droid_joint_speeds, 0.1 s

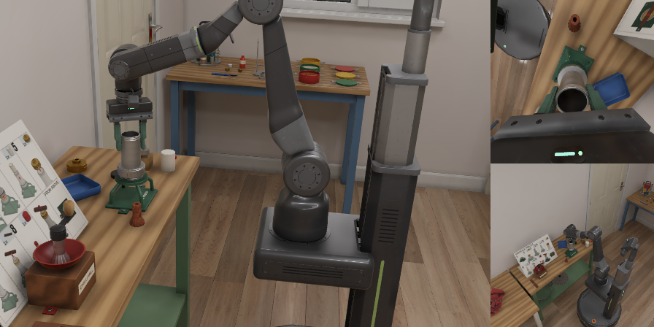R joints -6 25 85 0 70 67, 522 -20 163, 0 0 -100, 87 48 0, 51. Torso joints 367. Base. Camera 89 1390 737, 8 -92 -39, -99 -11 5

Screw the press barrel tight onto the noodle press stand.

[-0.01, 0.00, 0.01, 0.00, -0.01, 2.23, 0.63, 0.000, 0.000, 0.000, 0.00]
